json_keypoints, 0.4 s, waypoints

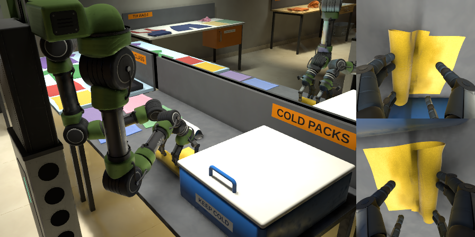R 458 -62 872, 5 0 -100, -100 1 -5, 85, tips 0 -52 145, 12 51 147, -12 50 147. L 463 57 872, 5 0 -100, 100 -1 5, 84, tips 0 51 145, 12 -50 147, -12 -50 146. Base. Camera -263 -1050 1644, 52 74 -42, 81 -58 -4
{"right": {"points": [452.5, -62.0, 991.8, 510.5, -62.1, 874.4, 405.7, -61.2, 869.5], "thumb": [0.0, -51.6, 145.3], "index": [11.5, 50.6, 146.6], "middle": [-11.5, 50.3, 146.7]}, "left": {"points": [456.7, 56.9, 992.2, 514.8, 56.4, 875.0, 410.6, 57.5, 869.8], "thumb": [0.0, 51.4, 145.3], "index": [11.5, -50.1, 146.5], "middle": [-11.5, -50.1, 146.4]}, "base": [0.0, 0.0, 0.000]}

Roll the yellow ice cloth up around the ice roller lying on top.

{"right": {"points": [452.6, -61.9, 989.1, 513.4, -62.3, 873.1, 409.0, -61.4, 865.6], "thumb": [0.0, -51.4, 145.5], "index": [11.5, 50.8, 146.4], "middle": [-11.5, 50.4, 146.6]}, "left": {"points": [456.8, 57.0, 989.5, 517.8, 56.3, 873.8, 413.9, 57.3, 865.9], "thumb": [0.0, 50.5, 146.0], "index": [11.5, -50.3, 146.2], "middle": [-11.5, -51.0, 146.8]}}
